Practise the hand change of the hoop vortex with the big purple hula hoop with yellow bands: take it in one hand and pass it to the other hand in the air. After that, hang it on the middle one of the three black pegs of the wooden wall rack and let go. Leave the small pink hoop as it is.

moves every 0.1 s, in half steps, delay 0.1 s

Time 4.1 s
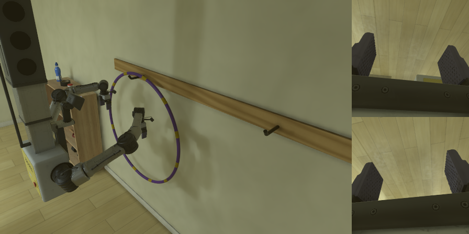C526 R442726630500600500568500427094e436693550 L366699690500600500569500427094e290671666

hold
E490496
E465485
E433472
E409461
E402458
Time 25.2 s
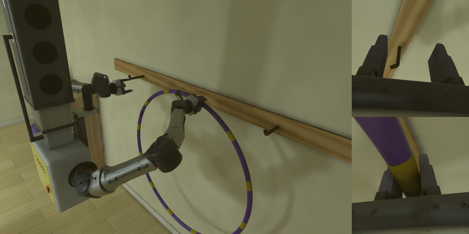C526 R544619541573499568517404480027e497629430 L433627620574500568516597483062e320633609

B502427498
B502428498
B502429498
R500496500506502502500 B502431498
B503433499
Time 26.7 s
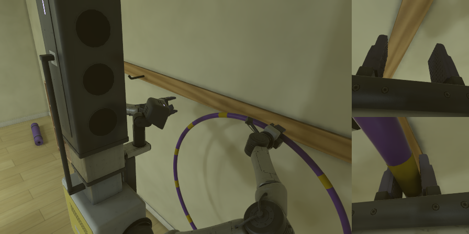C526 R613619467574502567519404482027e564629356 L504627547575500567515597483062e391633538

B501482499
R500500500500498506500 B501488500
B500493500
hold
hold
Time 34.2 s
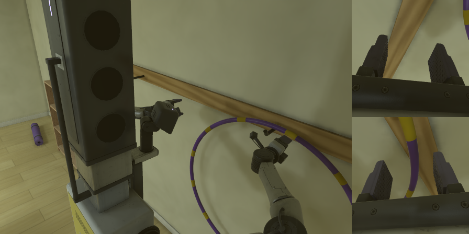C526 R618633464572500569518404481062e575635351 L510627540575500566515597483062e397633532

hold
hold
hold
hold
hold
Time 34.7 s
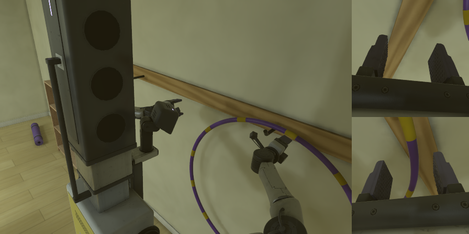C526 R618633464572500569518404481062e575635351 L510627540575500566515597483062e397633532

hold
hold
hold
hold
hold
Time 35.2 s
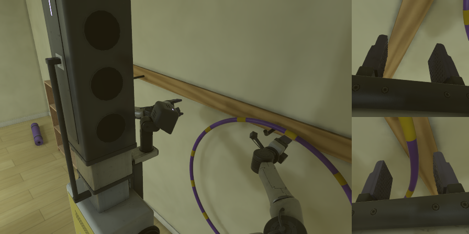C526 R618633464572500569518404481062e575635351 L510627540575500566515597483062e397633532

done
